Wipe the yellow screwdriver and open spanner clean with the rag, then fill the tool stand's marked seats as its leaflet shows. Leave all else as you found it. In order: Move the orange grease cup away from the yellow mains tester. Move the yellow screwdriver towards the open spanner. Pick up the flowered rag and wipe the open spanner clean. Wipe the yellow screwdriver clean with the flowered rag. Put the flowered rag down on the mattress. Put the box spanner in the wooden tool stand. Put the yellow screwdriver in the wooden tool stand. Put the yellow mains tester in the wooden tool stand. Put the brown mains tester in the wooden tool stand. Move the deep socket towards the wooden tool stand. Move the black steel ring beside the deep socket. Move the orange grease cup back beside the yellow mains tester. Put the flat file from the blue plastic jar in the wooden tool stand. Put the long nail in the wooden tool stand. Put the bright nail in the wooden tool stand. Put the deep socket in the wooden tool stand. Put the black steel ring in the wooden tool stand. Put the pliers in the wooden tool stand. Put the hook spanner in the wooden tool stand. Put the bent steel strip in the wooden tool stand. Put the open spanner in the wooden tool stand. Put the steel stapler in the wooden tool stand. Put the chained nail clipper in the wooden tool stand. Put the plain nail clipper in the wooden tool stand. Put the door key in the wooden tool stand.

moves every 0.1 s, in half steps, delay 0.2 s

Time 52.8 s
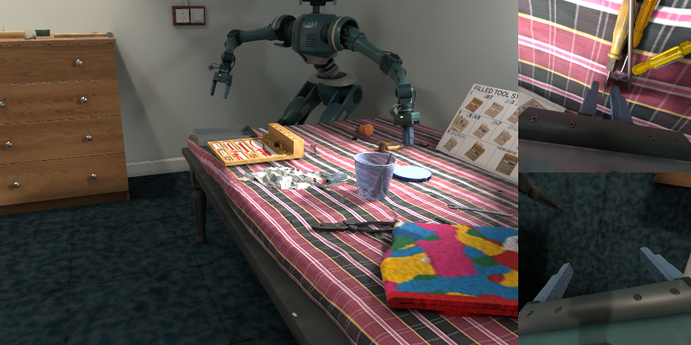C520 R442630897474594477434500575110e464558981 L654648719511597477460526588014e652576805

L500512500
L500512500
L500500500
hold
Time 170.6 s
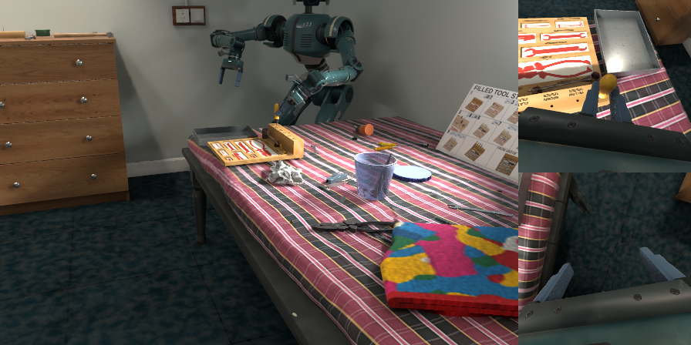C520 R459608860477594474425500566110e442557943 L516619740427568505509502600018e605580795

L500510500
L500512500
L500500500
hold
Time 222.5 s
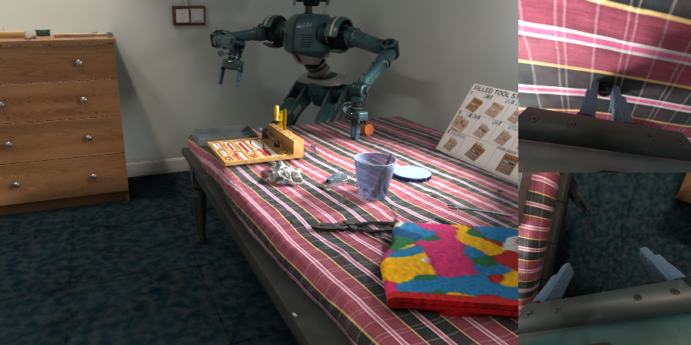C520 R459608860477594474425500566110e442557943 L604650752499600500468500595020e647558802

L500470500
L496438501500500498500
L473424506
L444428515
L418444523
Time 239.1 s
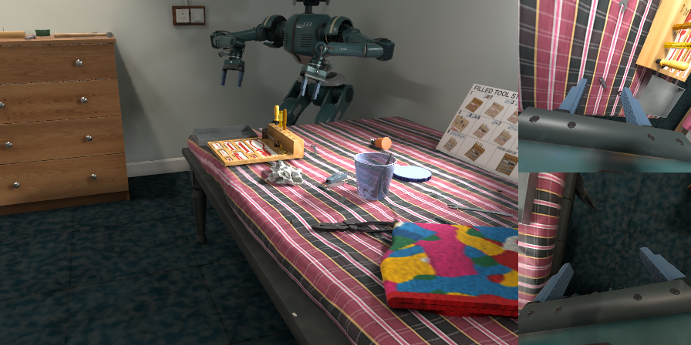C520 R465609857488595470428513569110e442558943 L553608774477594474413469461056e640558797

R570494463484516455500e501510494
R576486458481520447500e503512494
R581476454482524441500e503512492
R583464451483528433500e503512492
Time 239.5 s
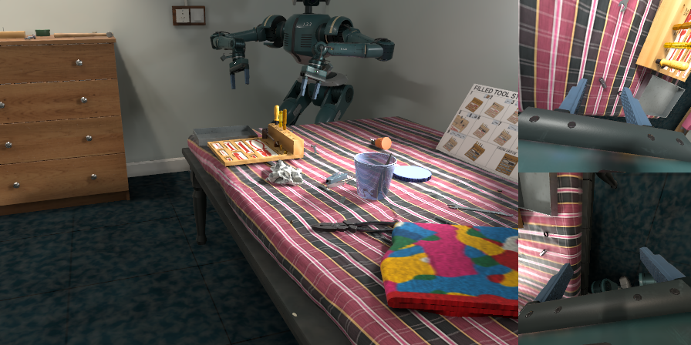C520 R479607849514590458446543573110e442560941 L553608774477594474413469461056e640558797

R582450447484530425500e503514492 L500502500
R576436444485534419500e503516492
R564420442490538414500e503516492
R549408440492540408500e505520493
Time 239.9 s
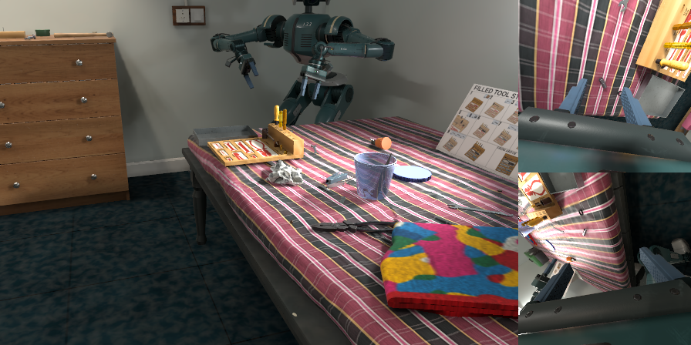C520 R497596838547566441496568573110e443563939 L553608774477594474413469461056e640558797

R528402439495542402500e507524491
R506398440498544397500e507524491
R482396443501544391500e507522493
R457400448504544383500e507522493
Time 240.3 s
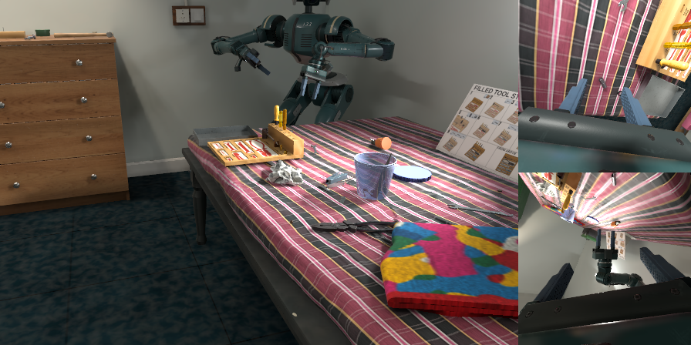C520 R504575825558524422563547562110e444567937 L553608774477594474413469461056e640558797

R435410455509542374500
R418426465512538364500
R406446475513534358500
R403472485513530358500e512532500
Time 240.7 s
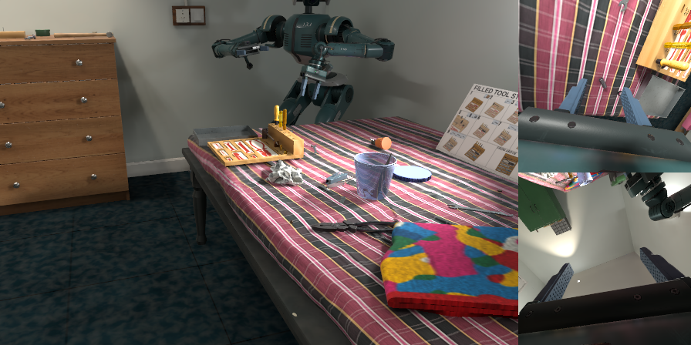C520 R490556815533484407586465537110e445571936 L553608774477594474413468461056e640558797

R402500495513528362500e510524501
R407522501510528368500e510524501
R414544509507528374500e510522501
R425560514506530382500e508520501
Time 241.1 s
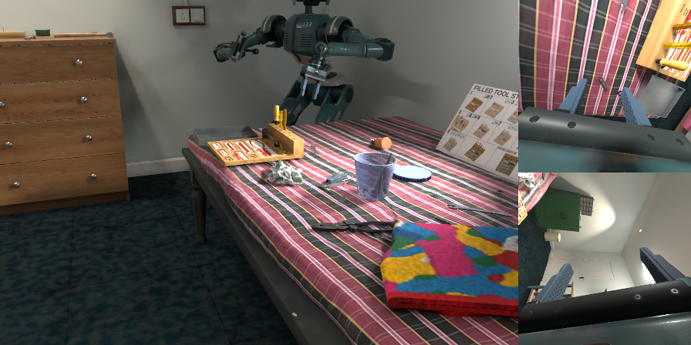C520 R469554813490481402515403518110e448577936 L553608774477594474413468461056e640558797

R439572520507532390500e508520501
R454578526508532398500e510518501
R466580530506532408500e510516501
R477578533507532418500e508516501
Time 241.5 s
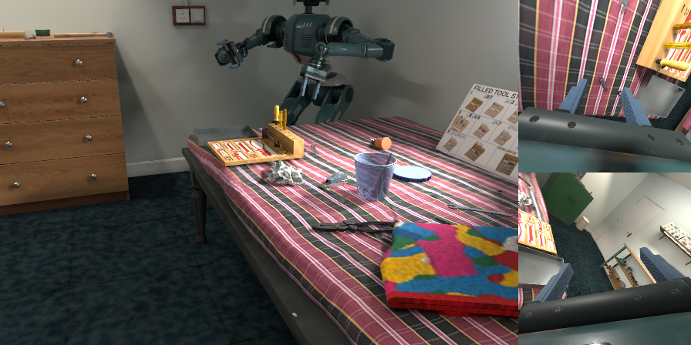C520 R455570817461508408439423519110e450581936 L553608774477594474413468461056e640558797

R487574535510532429500e506514499
R497566534510530439500e506512499
R502558533509526449500e506510501
R504550529508522457500e504508503
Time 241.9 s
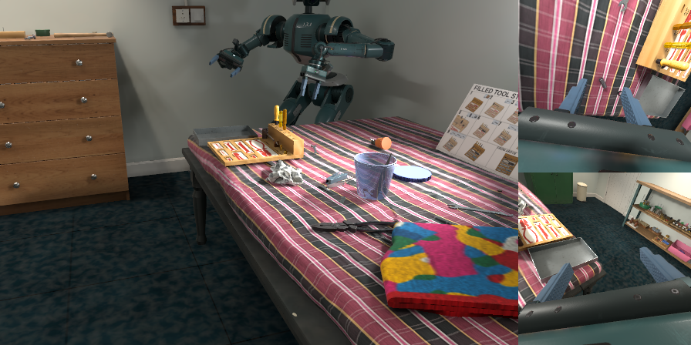C520 R452586825454538420413464534110e451585937 L553608774477594474413468461056e640558797

R505538525507520467500e504506501
R506528519505516475500e504504499
R504520513504510482500e502504500
R503510506503504492500e500502500
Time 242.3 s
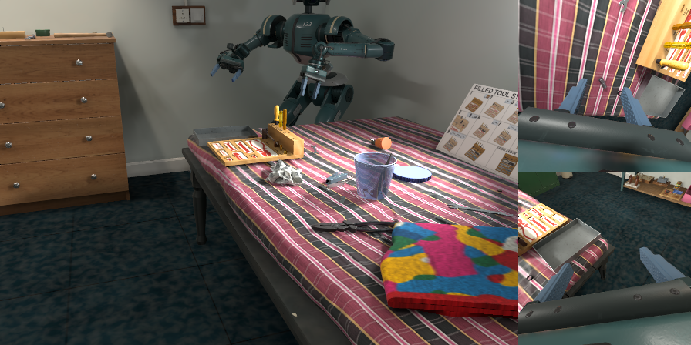C520 R453595830455554429412487546110e452586937 L553608774477594474413468461056e640558797

R500502502
R500500500500500500500
hold
hold
Re504508499
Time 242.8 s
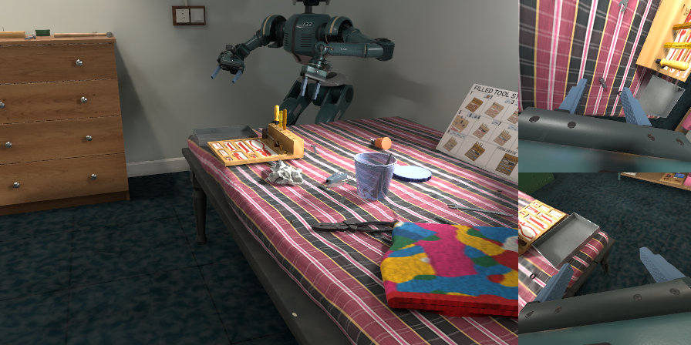C520 R454596831456557431413489547110e452586937 L553608774477594474413469461056e640558797

Re521532497
Re540556491
Re550564489
R500500500e556562485
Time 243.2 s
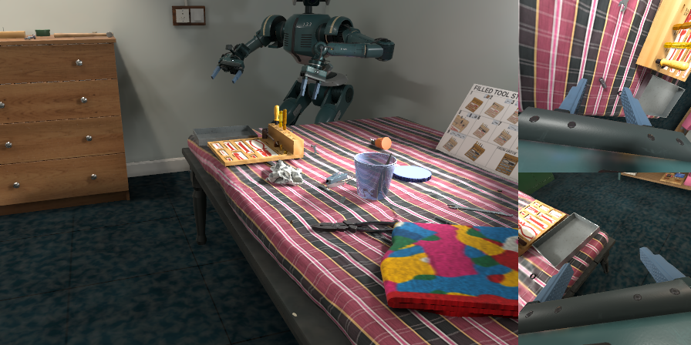C520 R454596831456557431412489547110e457593936 L553608774477594474413468461056e640558797

Re563560480
Re568558477
R500500500e572554473
Re575546470
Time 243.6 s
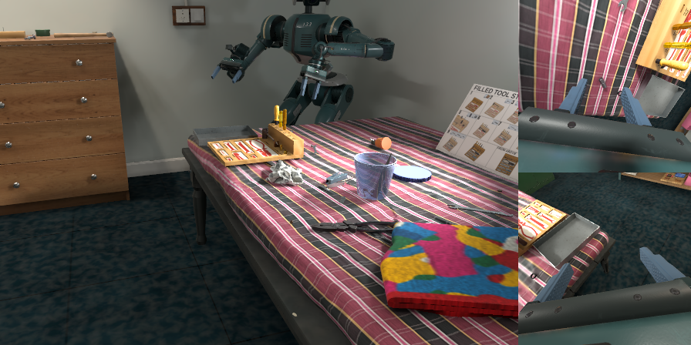C520 R454596831456557431412489547110e466603933 L553608774477594474413468461056e640558797

Re579540466
R498500500e584536463
Re582528461
Re554516473
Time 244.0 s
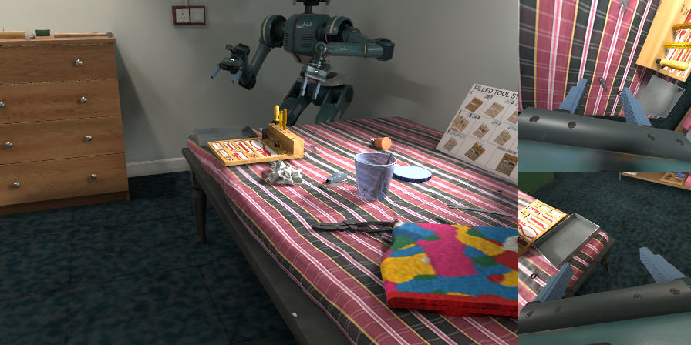C520 R454596831456557430412489547110e483613927 L553608774477594474413468461056e640558797

hold
hold
hold
B502499500
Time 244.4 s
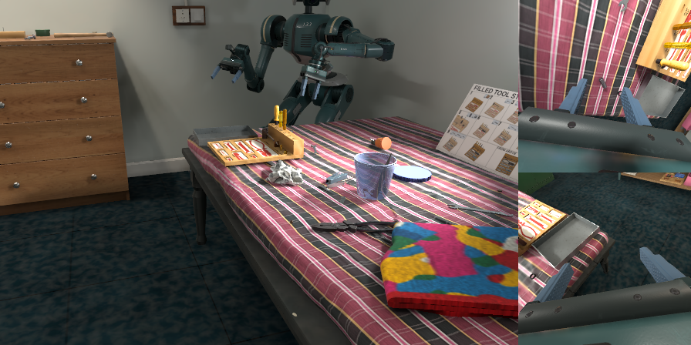C520 R453596831456557431412489547110e495617921 L553608774477594474413469461056e640558797

B506497499
B512493498
B518489497
B523486496
B528483495
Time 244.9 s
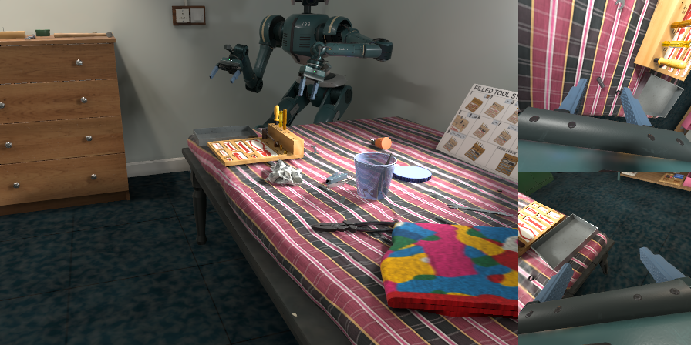C520 R449596830455557431413489547110e489617920 L548608773477594475413468462056e634558795

B534480494
B539478493
B543475493
B547472492
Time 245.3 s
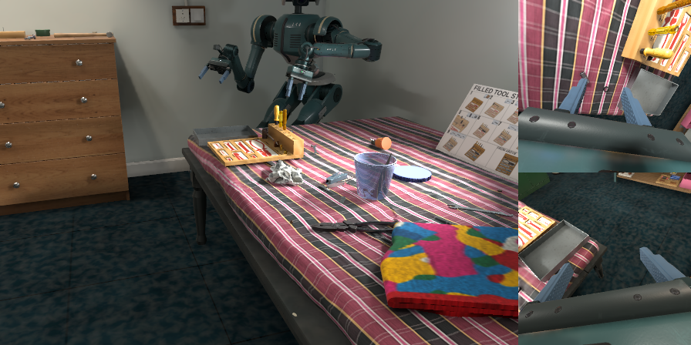C520 R433596828454557431413489549110e473617916 L531608768477594475413468463056e616558789

B550470491
B554469491
B556467491
B558465490
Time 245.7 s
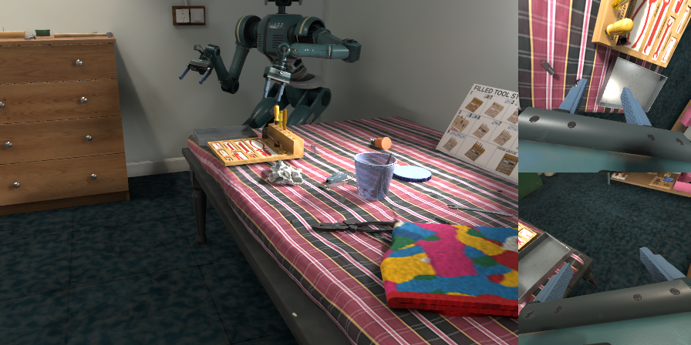C520 R411596824453557433414489551110e456617913 L508608763476594475412469465056e596558782

B560464489
B561464489
B562464490
B561464490
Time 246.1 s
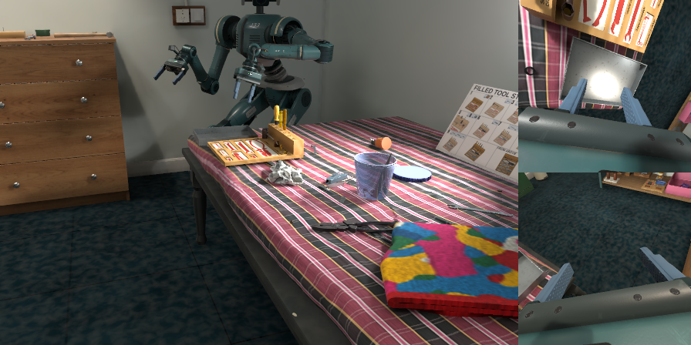C520 R380596820451557434416489553110e427617907 L475608756475594476411468468056e564558772

B561464489
B560464489
B558466490
B555467491
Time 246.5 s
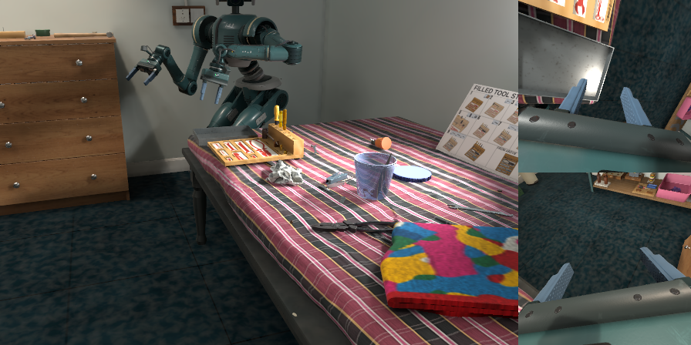C520 R343596817449557436418489556110e390617901 L435608749475594477410469471056e520558761

B552469491
B550471491
B546473492
B542475493
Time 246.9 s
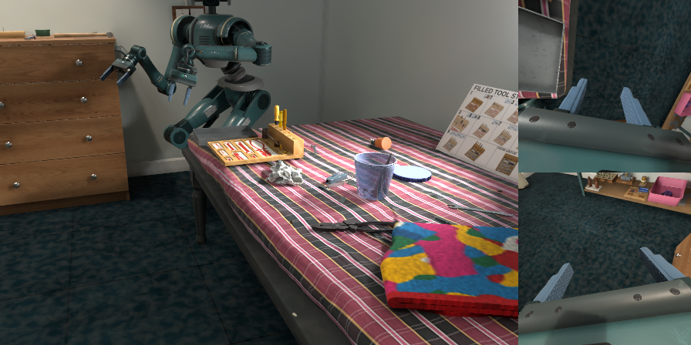C520 R317596815447557437419489558110e369617899 L407608745474594478409469473056e497558756

B537478494
B532481495
B527484495
B522487496
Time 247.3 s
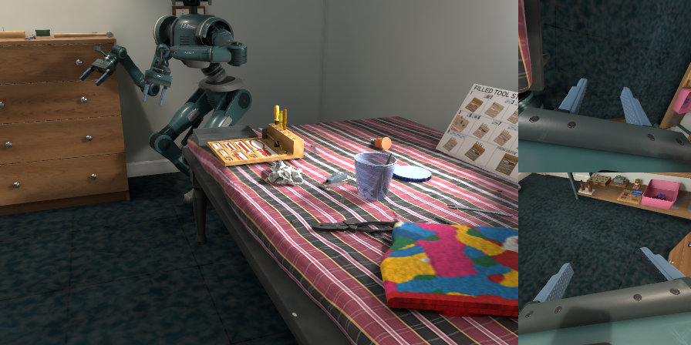C520 R293596814446557438421489560110e348617896 L383608742474594478408469476056e473558751

B517491497
B511494498
hold
hold
